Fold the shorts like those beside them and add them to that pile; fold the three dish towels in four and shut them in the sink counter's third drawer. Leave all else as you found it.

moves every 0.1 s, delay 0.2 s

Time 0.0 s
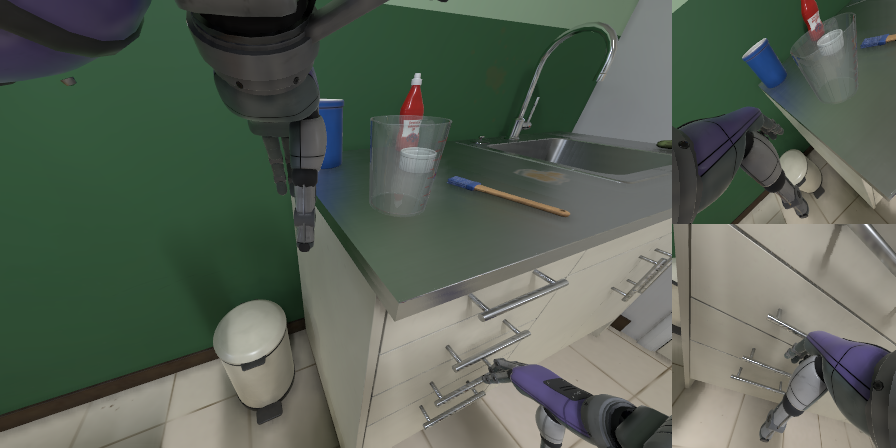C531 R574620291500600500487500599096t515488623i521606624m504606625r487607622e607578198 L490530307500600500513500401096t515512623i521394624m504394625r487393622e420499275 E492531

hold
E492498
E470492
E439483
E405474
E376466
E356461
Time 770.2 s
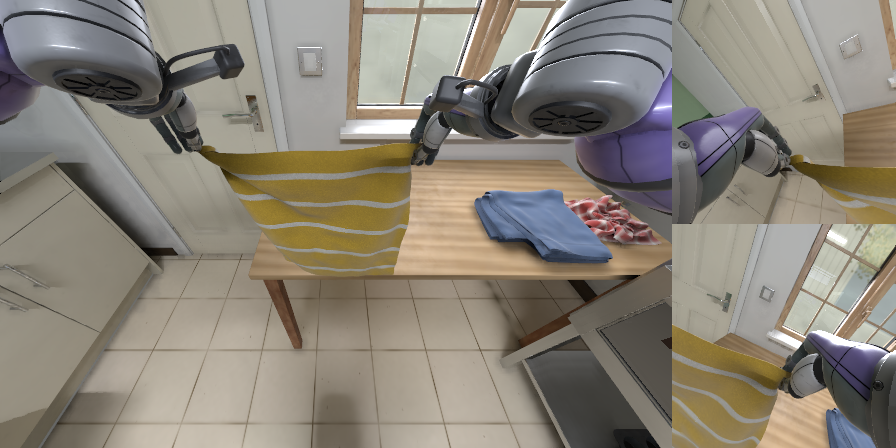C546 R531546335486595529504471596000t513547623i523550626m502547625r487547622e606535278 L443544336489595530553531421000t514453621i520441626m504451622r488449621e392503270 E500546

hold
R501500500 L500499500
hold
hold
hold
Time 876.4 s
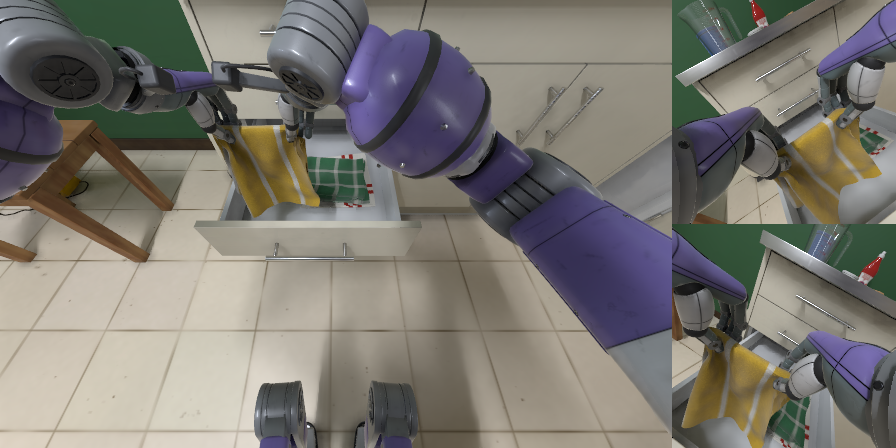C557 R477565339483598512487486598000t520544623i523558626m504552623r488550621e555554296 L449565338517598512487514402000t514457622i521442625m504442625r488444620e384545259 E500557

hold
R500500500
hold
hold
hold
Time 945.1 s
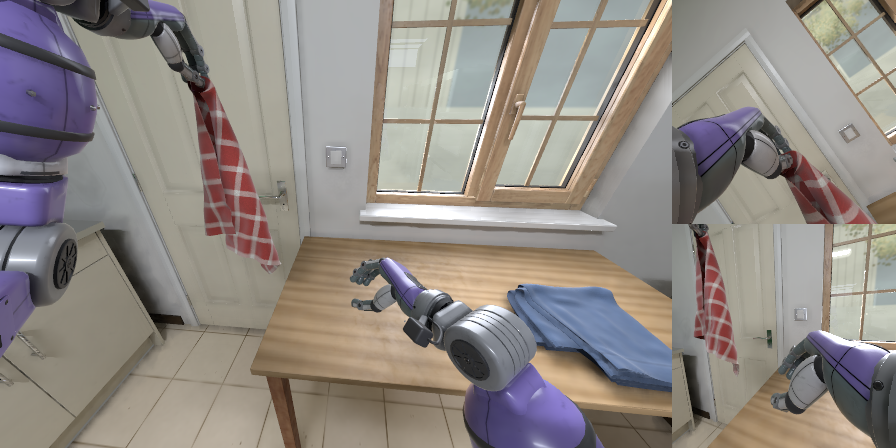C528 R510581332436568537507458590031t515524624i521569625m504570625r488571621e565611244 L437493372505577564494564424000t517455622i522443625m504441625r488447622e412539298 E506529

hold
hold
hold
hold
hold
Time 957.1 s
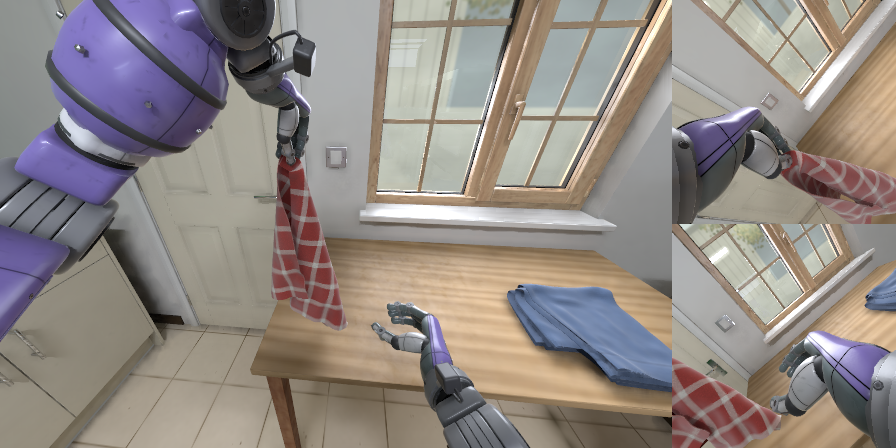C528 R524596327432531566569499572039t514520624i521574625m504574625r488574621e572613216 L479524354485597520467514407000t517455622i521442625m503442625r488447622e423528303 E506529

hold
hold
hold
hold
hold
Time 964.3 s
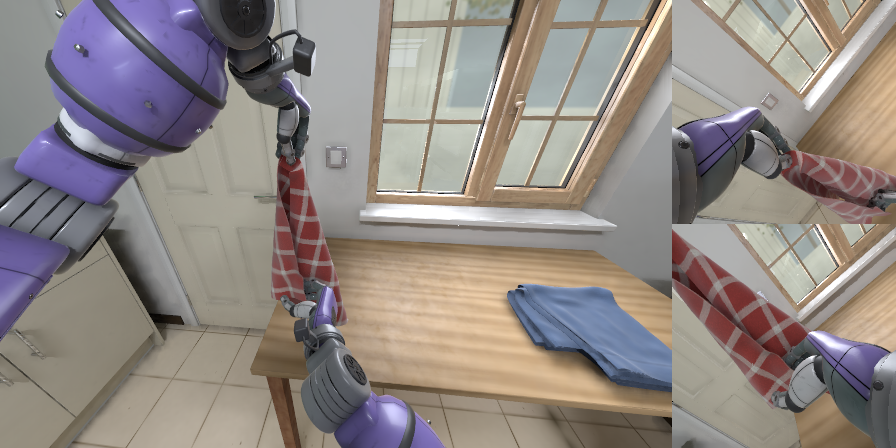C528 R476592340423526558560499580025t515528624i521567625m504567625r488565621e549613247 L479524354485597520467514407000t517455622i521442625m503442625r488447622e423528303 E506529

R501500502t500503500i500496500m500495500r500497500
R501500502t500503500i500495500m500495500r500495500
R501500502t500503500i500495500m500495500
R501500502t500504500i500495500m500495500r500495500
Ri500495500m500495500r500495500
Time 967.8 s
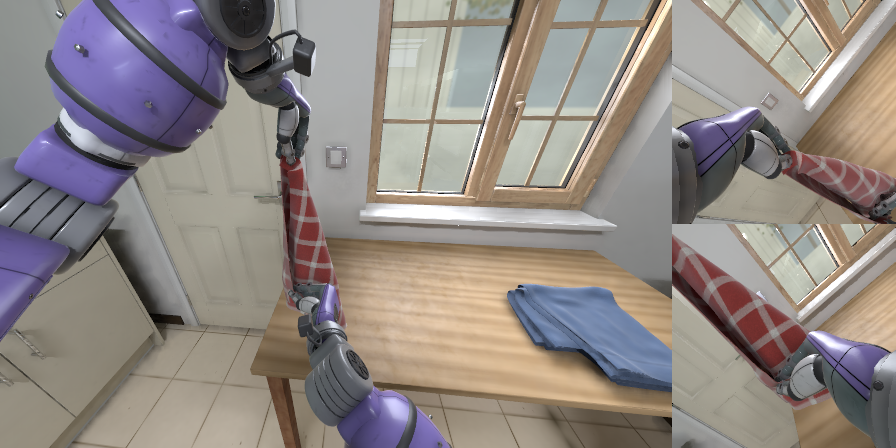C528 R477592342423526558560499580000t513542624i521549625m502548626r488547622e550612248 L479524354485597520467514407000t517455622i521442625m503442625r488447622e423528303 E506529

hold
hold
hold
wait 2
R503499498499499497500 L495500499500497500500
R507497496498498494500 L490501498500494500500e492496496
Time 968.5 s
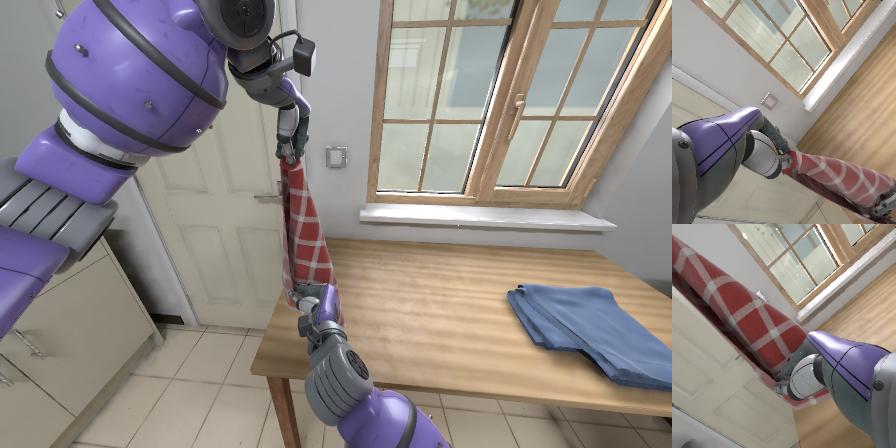C528 R477592342423526558560499580000t513542624i521549625m502548626r488547622e550612248 L479524354485597520467514407000t517455622i521442625m503442625r488447622e423528303 E506529

R509496495497498493500 L488501498500494500500e490494495
R508496494497497493500 L488501498500494500500e490494495
R508496494497497492500 L488501498500493500500e491493495
R508495495497497492500 L488500497500493500500e490493494
R509495495497497493500 L487500497500494500500e490495494
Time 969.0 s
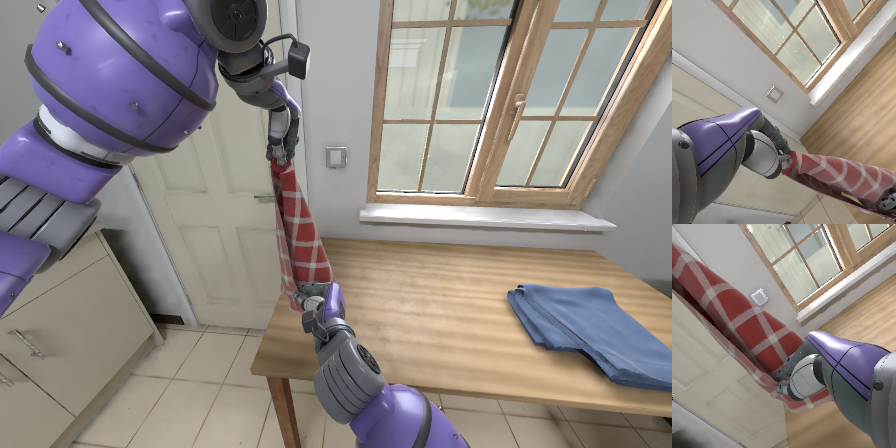C528 R481591339424537554556496582000t513542624i521549625m502548626r488547622e556610251 L474524353483597518476514404000t517455622i521442625m503441625r488447622e419525301 E506529

R509496494497497493500 L487501498500494500500e492495495
R509494495497497491500 L487502497500492500500e490492493
R509492495496496490500 L486503495499491499500e487492491
R509490495496496491500 L485501494500491499500e487490490
R509491495497496490500 L485502494500491499500e489491491
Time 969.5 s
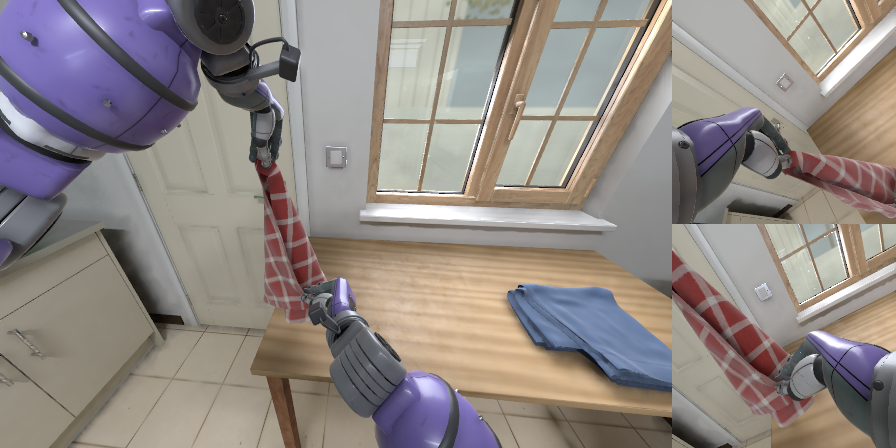C528 R486589336428550547551493586000t513542624i521549625m502548626r488547622e562606257 L467525351481597516489514402000t517455622i521442625m503441625r488447622e413522297 E506529

R509490495497496490500 L485502495500491499500e490491491
R510490496496496490500 L485503495499491499500e489491490
R509490496497496491500 L485502495500491499500e490490490
R509491496497496490500 L485503494500491499500e489490489
R509488495497496489500 L485504493500491498500e488492489
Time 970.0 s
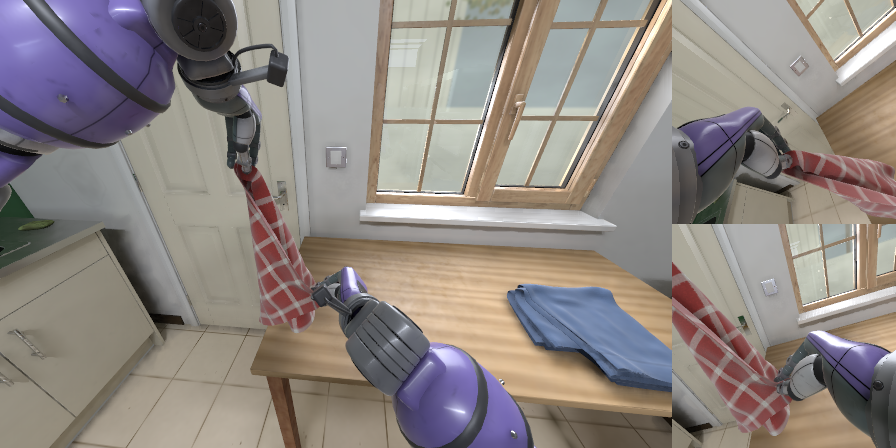C528 R491584333436566538542490590000t513542624i521549625m502548626r488547622e566600265 L458527348480597512507514401000t517455622i521442625m503441625r488447622e407517292 E506528

R508485496497496489500 L486506493500491497500
R507485496497496489500e502483522 L485509494500491497500e489494489
R507485497498496489500 L486508494500491498500e489492487
R507484496498496489500t506529486 L486507493500491498500e491492488
R507483496498496489500 L486507493500491498500e491493488
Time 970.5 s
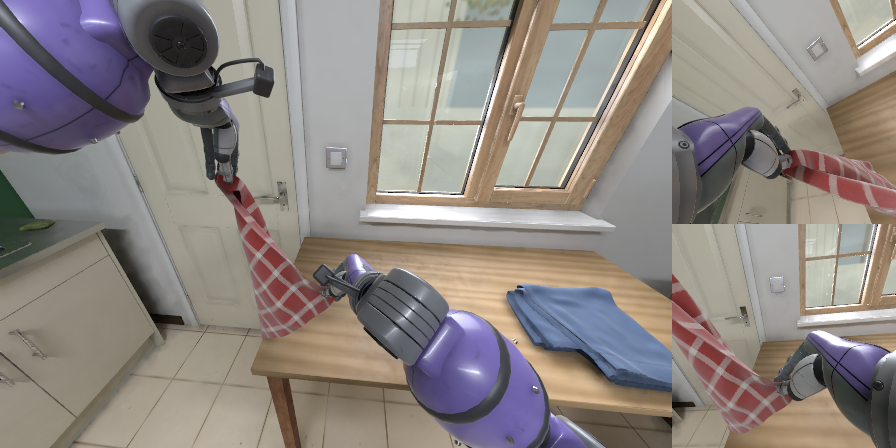C528 R496578331446579531534487593000t512542624i521549625m502548626r488547622e568592274 L451530345483598510523514404000t517455622i521442625m503441625r488447622e401514286 E506529

R507485496497496489500 L486508493499491498500e492494489
R507486497497496489500 L486508494499491498500e493497491
R505484497498497490500 L488508493500491498500r500501500e493499492
R503485497499497490500 L490511492500492498500e493503494
R501485497500497491500e499476514 L491510491500492499500e494500493
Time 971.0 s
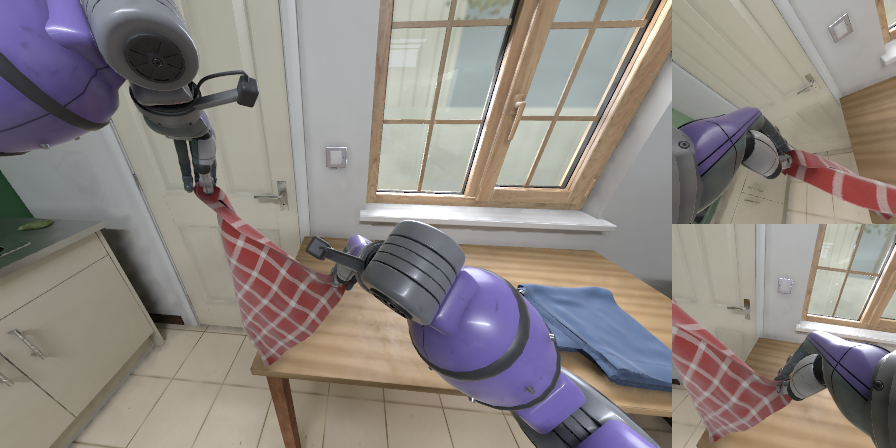C528 R500569328463590524524485596000t512542624i521549625m502548626r488547622e567581283 L443535341485599506541512409000t517455622i521442625m503442625r488447622e397512280 E506529

R501486496499498491500e503472514 L491511492500492499500e495497493
R502486496499498491500e504470514 L492511492500492499500e495500494
R502484497499497491500e508463514 L492510491500492499500
R502485497499497492500e510461512 L491511491500492499500
R502485497499498492500e509460509 L491510492500492499500
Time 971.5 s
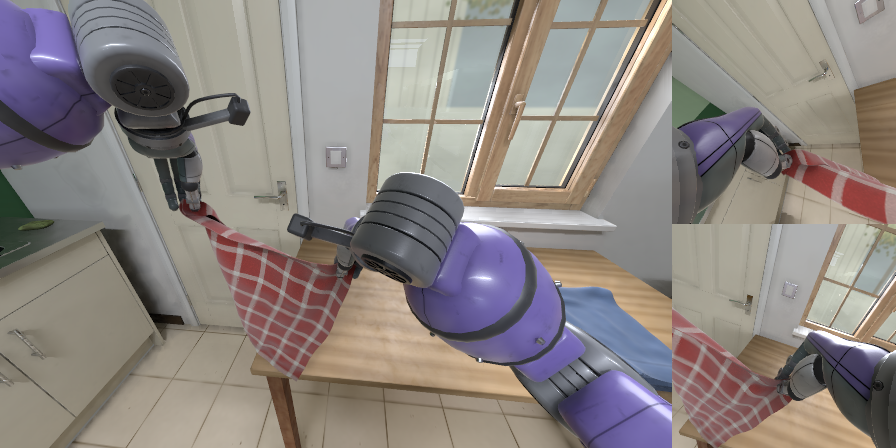C528 R501562326476595522518482597000t512542624i521549625m502549626r488547622e569566290 L439540337487599505553511416000t517455622i521442625m503442625r488447622e394512277 E506528

R500488496499498493500e505466506 L493510492500493499500
R499491497500498494500e502473504 L495509493500493500500e498498497
R499493497500498495500e501478504 L496510493499494500500e499497497
R499492497500499495500e500478503 L497509493500494500500e499497497
R499492497500499495500e499478502 L497509493500494500500
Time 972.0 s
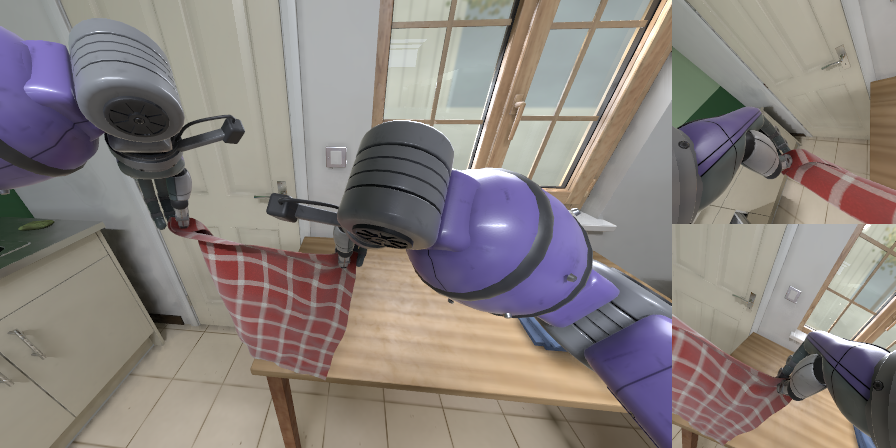C528 R502556325488597520512481597000t512543624i521549625m502549626r488547622e571549294 L435546332488599503564510423000t517455622i521442625m503441625r488447622e392513276 E506528

R498491497500499494500e498478502 L497508493500494500500
R499493497499498494500e498480502 L496510493499494500500
R498492497500498495500e498482501 L496508493500494500500e499499498
R499495498500499497500e499488500 L498506495
Re500495500
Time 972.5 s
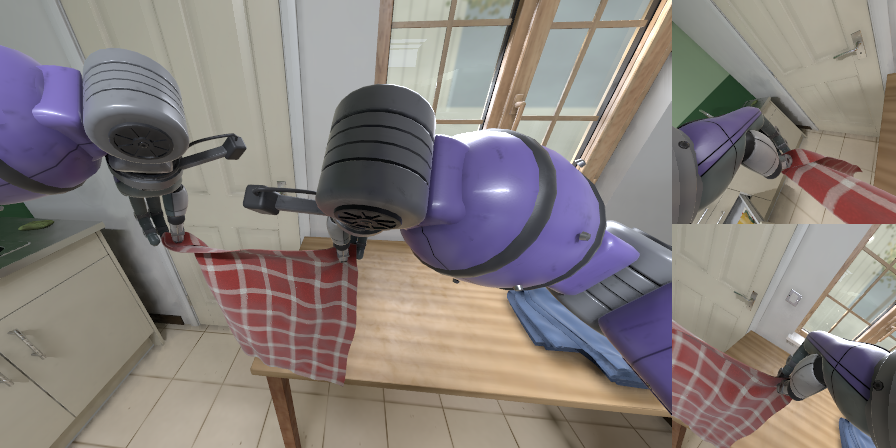C528 R501552323497598520507481598000t512543624i521549625m502549626r488547622e570539295 L434550329488599502572510431000t517455622i521442625m503441625r488447622e391513275 E506529

hold
hold
hold
hold
hold
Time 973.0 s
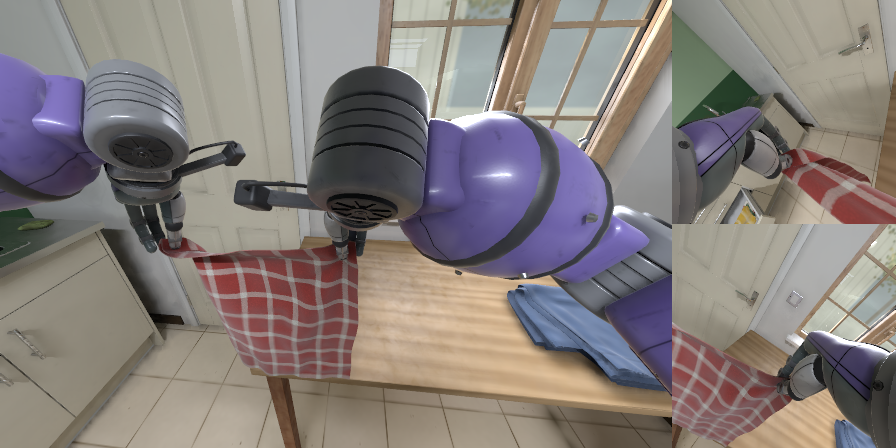C528 R501551322498598520507480598000t512543624i521549625m502549626r488547622e570537295 L433551328488599502573510432000t517455622i521442625m503441625r488447622e391513275 E506529

hold
hold
hold
hold
hold
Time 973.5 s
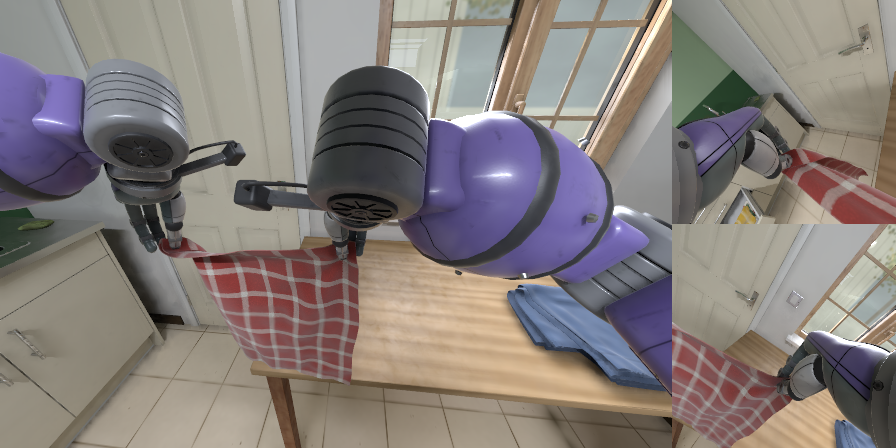C528 R501551322498598520507480598000t512543624i521549625m502549626r488547622e570537295 L434551328488599502573510432000t517455622i521442625m503441625r488447622e391513275 E506529

hold
hold
hold
hold
hold
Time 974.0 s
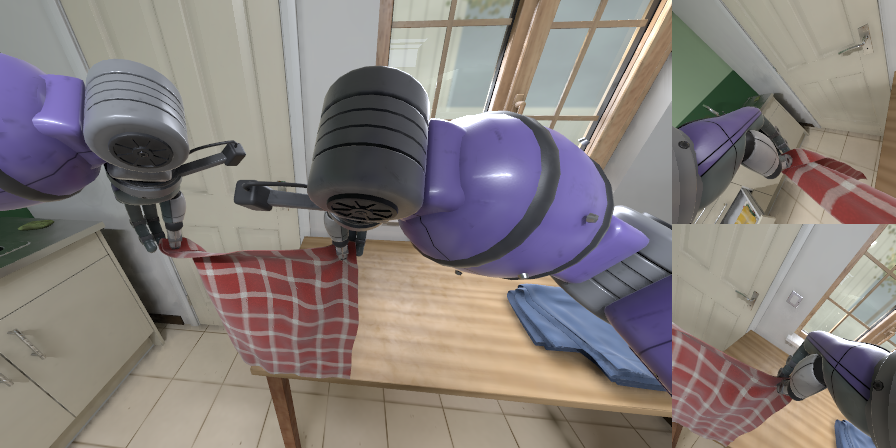C528 R501551323498598520507480598000t512543624i521549625m502549626r488547622e570537295 L434551328488599502573510432000t517455622i521442625m503441625r488447622e391513275 E506529

hold
hold
hold
hold
hold
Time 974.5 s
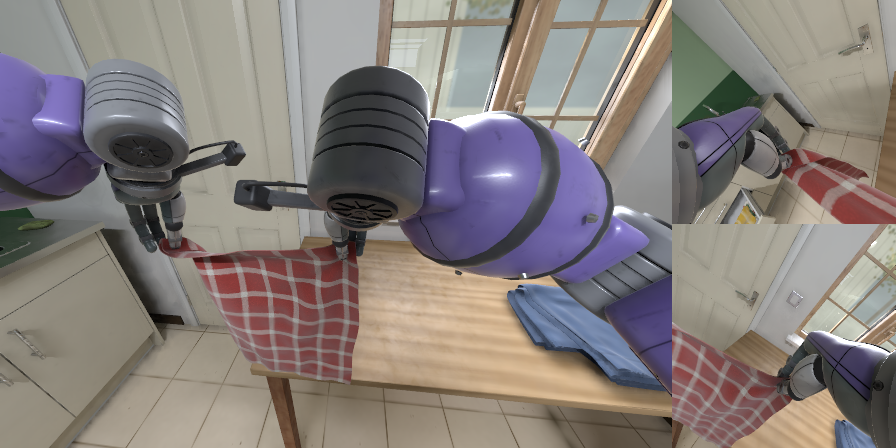C528 R501551323498598520507480598000t512543624i521549625m502549626r488547622e570537295 L434551328488599502573510432000t517455622i521442625m503441625r488447622e391513275 E506529

hold
hold
hold
hold
hold
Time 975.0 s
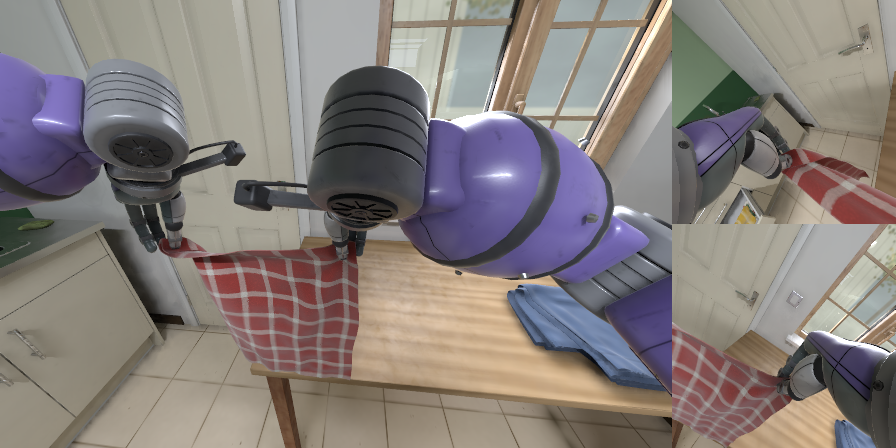C528 R501551323498598520507480598000t512543624i521549625m502549626r488547622e570537295 L434551328488599502573510432000t517455622i521442625m503441625r488447622e391513275 E506529

hold
hold
hold
hold
hold
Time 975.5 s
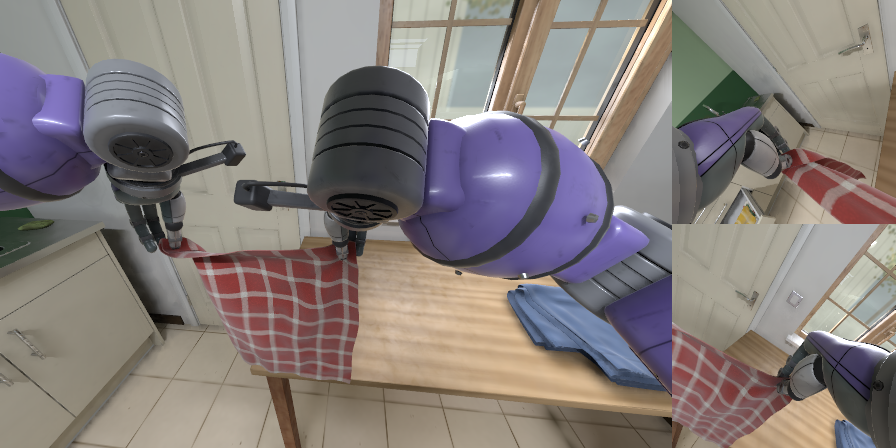C528 R501551323498598520507480598000t512543624i521549625m502549626r488547622e570537295 L434551328488599502573510432000t517455622i521442625m503441625r488447622e391513275 E506529

hold
hold
hold
hold
hold
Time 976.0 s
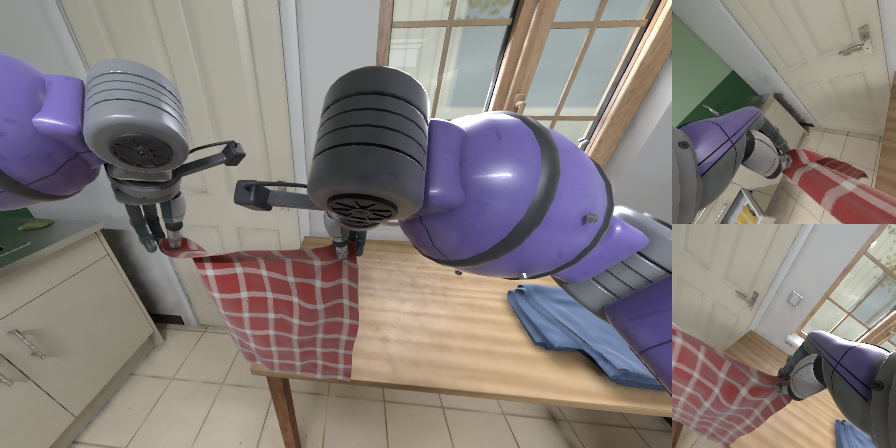C528 R501551323498598520507480598000t512543624i521549625m502549626r488547622e570537295 L434551328488599502573510432000t517455622i521442625m503441625r488447622e391513275 E506529

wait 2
R499507497e503498499 L498507497499497501500e501497499
R498515494e505495498 L497514494499495501500e501495499
R498518492e506493498 L497518493499493501500e501498500
R498517492e505492498 L496518493499493501500
R498518492e504492498 L496518492498493501500
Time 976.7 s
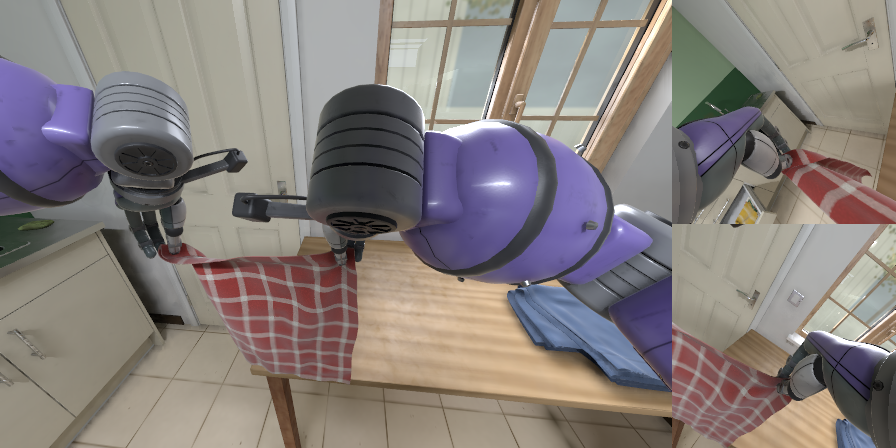C528 R500556321498598520507480598000t512543624i521549625m502549626r488547622e572536294 L433556326487599500577510437000t517455622i521442625m503441625r488447622e392512275 E506528

R498518493e503491498 L496518493498493501500m501508496e502501503
R499522495e503494499 L498522496498492501500e505498507
R500525498499500499500e502495499 L498524499498490502500e508500510
R500527500e501495499 L499526501497489502500e509503514
R500527500500500499500e499495499 L499527501497489501500e509506515
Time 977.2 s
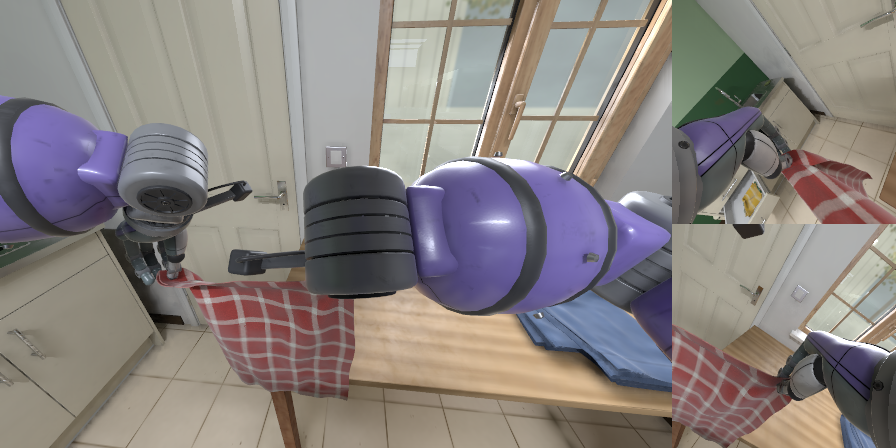C528 R499565318498598520507480598000t512543624i521549625m502549626r488547622e573532294 L431565323486599495584510447000t517455622i521442625m504441625r488447622e394512278 E506529

R500526500500500499500e498503501 L498526501497489501500e509503514
R499527500500500498500e497510502 L498527501498489502500e513500513
R500529500e496515502 L498527501498489502500e513503514
R500527501500500499500 L499526502497489501500e510507513
R500526503 L499525504497490501500e510510514
